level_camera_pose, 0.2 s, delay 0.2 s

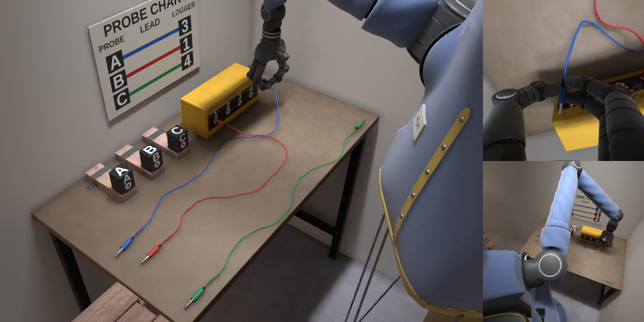R 103 865 1378, -1 100 -1, -84 -1 -54, 5, tips 0 -15 157, 15 11 159, -15 13 159. Base. Camera 979, 1 66 75, 100 -1 0
R526716595499600499416499446005t500500500i500500500m500500500 B500500500

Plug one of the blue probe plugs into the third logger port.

R518732581500600499442499418000t500512493i500490494m500489494
